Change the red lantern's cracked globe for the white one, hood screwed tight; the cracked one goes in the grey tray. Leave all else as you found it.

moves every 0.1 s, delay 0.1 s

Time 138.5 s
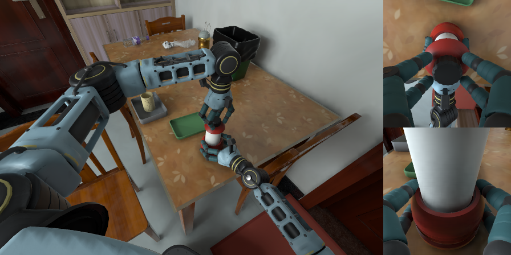C548 R523637351448524582584500554066t520460631i519542631m481550631r481450631e578612235 L522605351501600500578500562036t518526630i519474631m481473631r481527631e449556327 E526548

Ri510452485m512445486r512556484 L500500499500432500500
Ri510452485m512445486r512556484 L500500499500431500500e500499500
Ri510452485m512445486r512556484 L500499499500431500500
Ri510452485m512445486r512556484 L500499500499431500500
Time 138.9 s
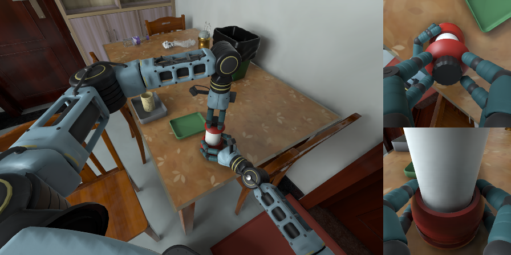C548 R523636351448524582584500554066t520460631i519542631m481550631r481450631e578612235 L522605351500600500511500599036t518526631i519474631m481473631r481527631e449556327 E526548

Ri510452485m512445486r512556484 L500500499499431500500
Ri510452485m512445486r512556484 L500500499499431500500
Ri510452485m512445486r512556484 L501500499500431500500e501500500
Ri510452485m512445486r512556484 L501500499500431500500
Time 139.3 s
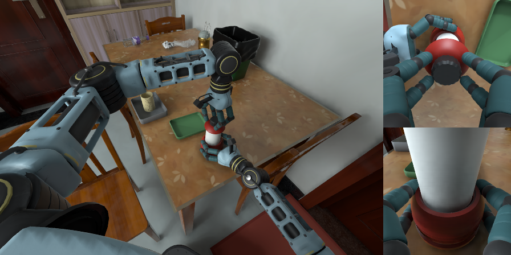C548 R523637351448524582584500554066t520460631i519542631m481550631r481450631e578612235 L522605351500600500434501575036t518526631i519474631m481473631r481527631e449557327 E526548

Ri510452485m512445486r512556484 L500500500500431500500
Ri510452485m512445486r512556484 L500499499499431500500
Ri510452485m512445486r512556484 L500499499499431500500
Ri510452485m512445486r512556484 L500499499499431500500e501500500
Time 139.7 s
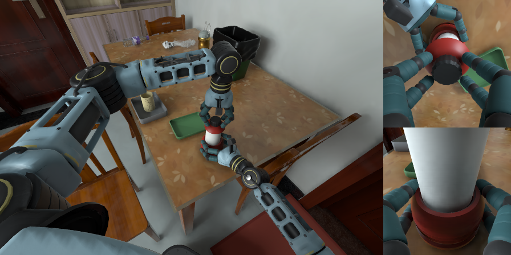C548 R523636351448524582584500554066t520460631i519542631m481550631r481450631e578613235 L522605351500600500400500503036t518526631i519474631m481473631r481527631e449557327 E526548

Ri510452485m512445486r512556484 L500500499500431500500
Ri510452485m512445486r512556484 L500500499500431500500
Ri510452485m512445486r512556484 L500500499500431500500
Ri510452485m512445486r512556484 L500499499499431500500e501501500
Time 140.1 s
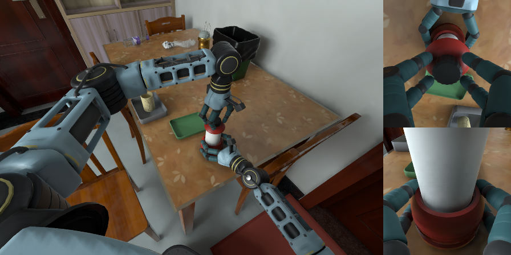C548 R523637351448524582584500554066t520460631i519542631m481550631r481450631e578612235 L522605351500600500430500429036t518526631i519474631m481473631r481527631e450558327 E526548

Ri510452485m512445486r512556484 L500499499499443500500
Ri510452485m512445486r512556484 L500499499500465500500
Ri510452485m512445486r512556484 L500500499
Ri510452485m512445486r512556484
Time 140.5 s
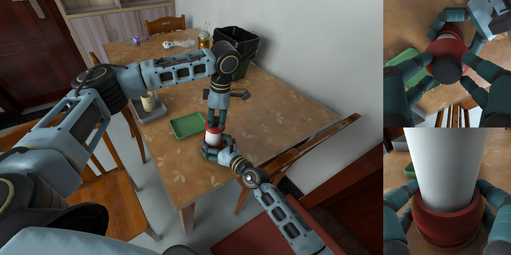C548 R523636351448524582584500554066t520460631i519542631m481550631r481450631e578613235 L522605351500600499491499400036t518526631i519474631m481473631r481527631e450558327 E526548

Ri510452485m512445486r512556484 Lt500488500i500512500m500511500r500488500
Ri510452485m512445486r512556484 Lm500512500
Ri510452485m512445486r512556484 Lt500496499i500506499m500505499r500494499
Ri510452485m512445486r512556484 Lt500494497i500508497m500507497r500492497
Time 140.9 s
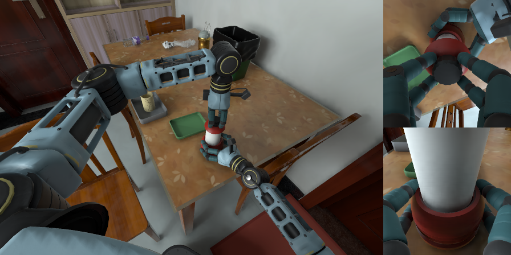C548 R523636351448524582584500554066t520460631i519542631m481550631r481450631e578612235 L522605351500600500494500400026t518521632i519479631m481478631r481521631e450558327 E526548

Ri510452485m512445486r512556484
Ri510452485m512445486r512556484
Ri510452485m512445486r512556484 Li500510497m500507498r500491497
Ri510452485m512445486r512556484 Lt500494498i500511496m500508497r500490496
Ri510452485m512445486r512556484 Lt500493498i500512496m500509497r500488496
Ri510452485m512445486r512556484 Li500514495m500510496r500487495
Ri510452485m512445486r512556484 L500500499500512500500t500492497i500515494m500511496r500486495
Ri510452485m512445486r512556484 L500500499500534500500t500491497i500516494m500512496
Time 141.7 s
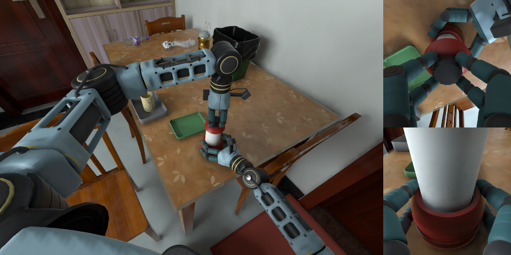C548 R523636351448524582584500554066t520460631i519542631m481550631r481450631e578612235 L522605351500600500494500400021t519518630i519481631m481482630r481518630e450558327 E526548

Ri510452485m512445486r512556484 L500499499500542500500t500490497i500517494m500513496r500486495
Ri510452485m512445486r512556484 L500499500500531500500t500490496m500515494r500485494
Ri510452485m512445486r512556484 Lt499490496i500517493m500515494r500484494
Ri510452485m512445486r512556484 L500499499t499489495i500518492m500516493r500483493
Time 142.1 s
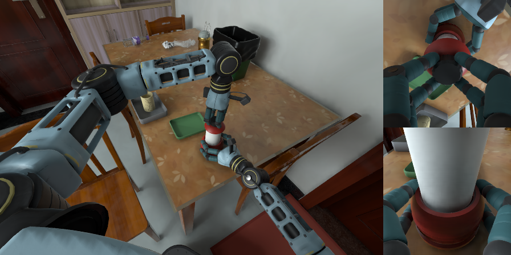C548 R523636351448524582584500554066t520460631i519542631m481550631r481450631e578613235 L522605351500600500458500409018t520517630i519482630m481484630r481517630e450558327 E526548

Ri510452485m512445486r512556484 Lt499488496i500519492m500517493r500482493
Ri510452485m512445486r512556484 Lt499488495i500520491m500518492r500481492
Ri510452485m512445486r512556484 L500499499500513500500t499487495i500521491m500519491r500480491
Ri510452485m512445486r512556484 L500499499500535500500t499486494i500523490m500520490r500479490
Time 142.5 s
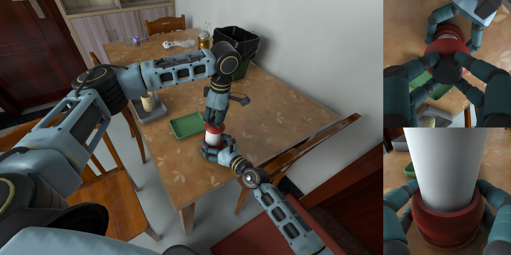C548 R523636351448524582584500554066t520460631i519542631m481550631r481450631e578613235 L522605351500600500455500411017t520516630i519483630m481484629r481516630e450558327 E526548

Ri510452485m512445486r512556484 L500499499500542500500i500524489m500522490r500478490e500496500
Ri510452485m512445486r512556484 L500499499500531500500t499485493i500525488m500523489r500477489
Ri510452485m512445486r512556484 L500499499500514500500t499484493i500526487m500523488r500476488
Ri510452485m512445486r512556484 Li500527486m500523488r500474487
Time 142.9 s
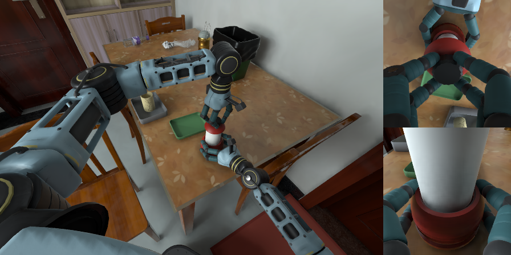C548 R523637351448524582585500553066t520460631i519542631m481550631r481450631e578613235 L522605351500600500425500434016t521515629i519483630m481486629r481516630e450558327 E526548

Ri510452485m512445486r512556484 Lt497484492i501529485r501474486
Ri510452485m512445486r512556484 Lt497483492i501530484m501524487r501473486
Ri510452485m512445486r512556484 L500499499500514500500i501531483m501525486r501472485
Ri510452485m512445486r512556484 L500499499501535500500t497482491i501532482m501526485r501471484
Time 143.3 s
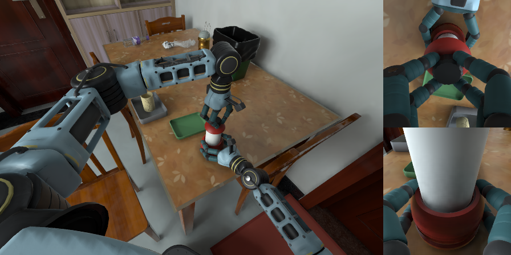C548 R523637351448524582585500553066t520460631i519542631m481550631r481450631e578613235 L522605351501600500424500435016t521515629i519483630m481487629r481515630e450557327 E526548

Ri510452485m512445486r512556484 L500499498501543500500i501533481m501526484r501471483
Ri510453485m512445486r512556484 L499499498500533500500t496482490i501534480m501525484r501470482
Ri510453485m512446486r512556484 Lt495483491m500525484r500469481
Rt499531493i500452486m500445487r500557485 Lt493483491i500536479m500524483r500470481
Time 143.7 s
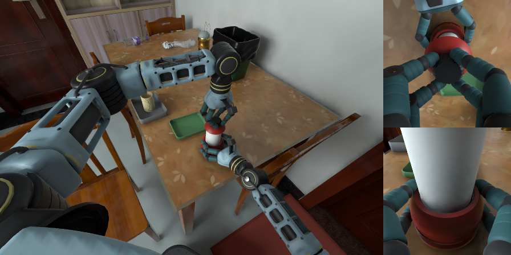C548 R523637351450523583586499551065t520459631i519541631m481549631r481449631e576614234 L522605351501600500406501467012t525511628i519482630m481492628r481513629e449558328 E526548

Lt493483490i500537477m500525482r500469480
Lt493486492i500534481m500522485r500473484
Rt499516498i500475496m500471498r500531498 Lt494488492i500531483m500519487r500476486
Rt499500500i500501500m500501500r500501500 Lt493500498i500516493m500505496r500491495
Rt499498500i500502500m500502500r500498500 Lt494514502i500497500m500486502r500510502
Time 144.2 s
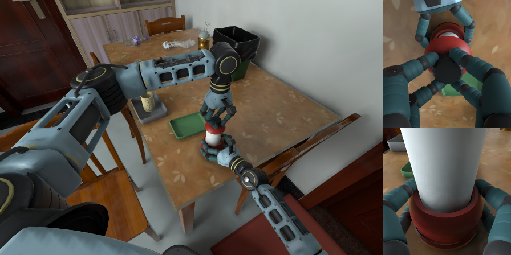C548 R523637351451524584586499551066t521459631i519541631m481549631r481448631e576614234 L522605352502600500405502468012t525510628i519482630m481492628r481512628e449558328 E526548

Rt499497500i500504500m500504500r500497500 L499499499500504501500t494518503i500489501m500479503r500517503
Rt499488500i500513500m500510500r500492500 Lt494519502i500487501m500476503r500518502
Rt498484500i500519499m500513500r500488500 Lt494517501i500490501m500485501r500515501
Ri500519498m500506500r500492500 L499500499t497507500i500496500m500495500r500506500
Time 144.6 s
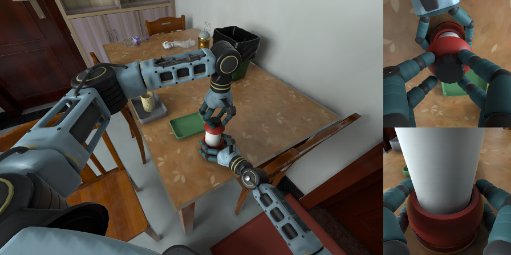C548 R523638351449524582585500553078t521452631i519546631m481554631r481443631e577613235 L522605351501600499404501471035t521525631i519474630m481475631r481525631e450558328 E526548

Rt499496499i500507499m500499500r500501500 Lt500499500r500500501
Rt499501500i500500501m500497500r500507500 Lm500502500r500498500
Ri500497501r500506500 Lt501497500i500501500r500498500
hold
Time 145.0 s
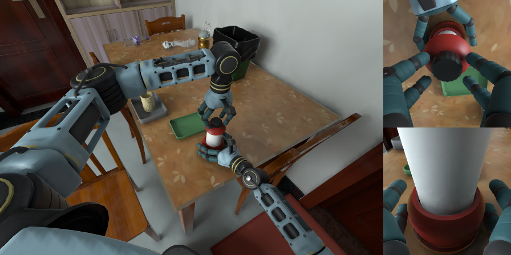C548 R523637351448524582584500554103t519441631i519561630m481559631r481439631e578613235 L522605351501600500404501472044t518531631i519470631m481470631r481530631e449558327 E526548

hold
Ri500499500
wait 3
R499499498
hold
hold
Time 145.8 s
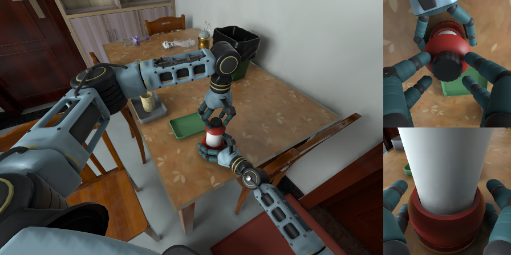C548 R522637350448524582584500554100t518442631i519558631m481558631r481442631e578613235 L522605351501600500404500472042t519529631i519471631m481471631r481530631e449558327 E526548

hold
R507492489t500494500i500506500m500506500r500494500 L500489499501500500500
R513485478t500492500i500508500m500508500r500492500 L500477498502500499500t500507500i500493500m500493500r500506500
R520476468 L498463495506500496500t500518500i500481500m500481500r500518500
R522469464 L496457492509500493500t500529500i500470500m500471500r500529500
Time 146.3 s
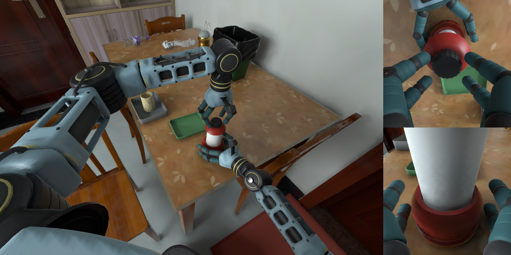C548 R524636347448525582584500554110t518436631i519563631m481563631r481437631e579614231 L522602350501600500404501472044t519531631i519470631m481470631r481531631e449556327 E526548

R523462463e514501477 L492459489513500490500t500529500i500470500m500470500r500530500e473485498
R523460463e519499465 L490465488515500489500i500479500r500521499
R521467466 L490472487516500488500
R517477470 L491478488514500489500
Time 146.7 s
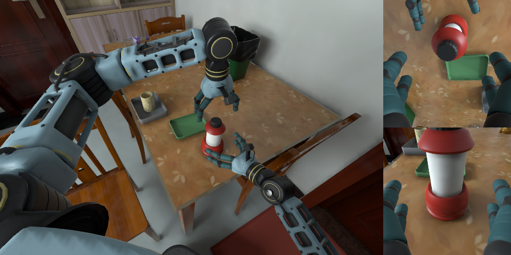C548 R532624336448525582584500554111t518434631i519566631m481566631r481434631e585615218 L520588348511598514405515473110t519564631i519438631m481438631r481562632e441552327 E526548

R511487480 L494486491509500493500
R505494490
hold
L500499500500500500500
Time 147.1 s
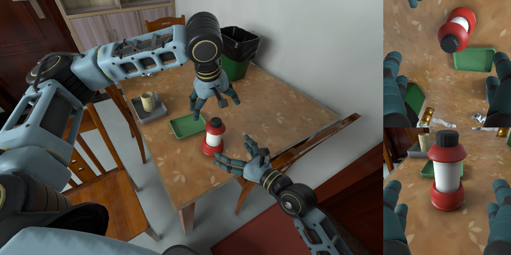C548 R537618328448525582584500554111t518434631i519566631m481566631r481434631e590614211 L518583346521594527407527476112t519566631i519434631m481434631r481566631e433551326 E526548

hold
hold
hold
hold
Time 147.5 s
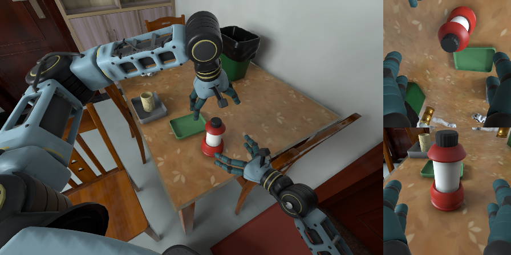C548 R537618328448524582584500554111t518434631i519566631m481566631r481434631e590614211 L518582346521594527407528476112t519566631i519434631m481434631r481566631e433550325 E526548

L500500499
hold
hold
hold
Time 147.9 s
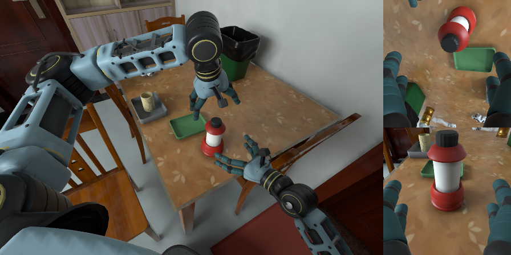C548 R537618328448524582584500554111t518434631i519566631m481566631r481434631e590614211 L518582346521594527407527476112t519566631i519434631m481434631r481566631e433550325 E526548

hold
hold
hold
hold
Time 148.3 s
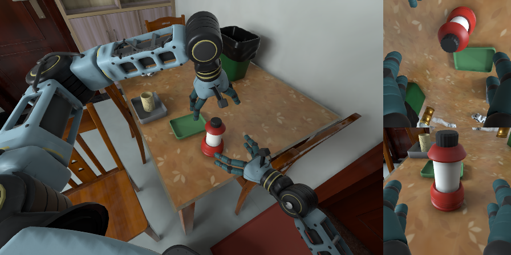C548 R537618328448524582584500554111t518434631i519566631m481566631r481434631e590614211 L518582346521594527407527476112t519566631i519434631m481434631r481566631e433551325 E526548

done
